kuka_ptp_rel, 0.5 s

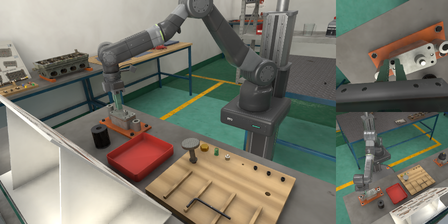R joints 31 52 53 0 75 168, 576 -392 75, -1 0 -100, 33 95 0, 13. Torso joints 441. Base. Camera 1056 330 465, -65 -60 -46, -65 76 -7

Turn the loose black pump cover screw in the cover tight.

PTP_REL {A1 0.00, A2 0.05, A3 -0.06, A4 0.04, A5 0.13, A6 -30.52}
